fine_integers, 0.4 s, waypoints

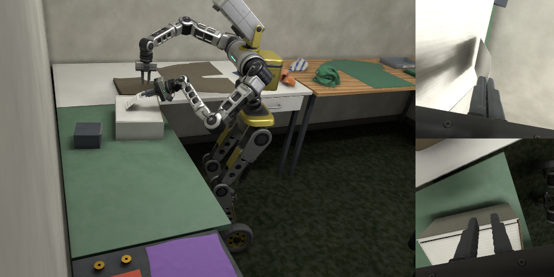R 531 -193 162, 0 0 -100, -100 -2 0, 20. L 548 6 176, 89 -18 -41, 42 1 91, 0. Base. Camera 646 1633 895, -23 -83 -50, -97 20 11
53060,-19260,16173,-22422,22001,9,1968,54823,578,17626,15516,14006,8017,38,0,0,0

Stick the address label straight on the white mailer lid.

53066,-19284,16203,-22420,22000,12,1968,54703,336,17485,15508,14000,8024,380,0,0,-1
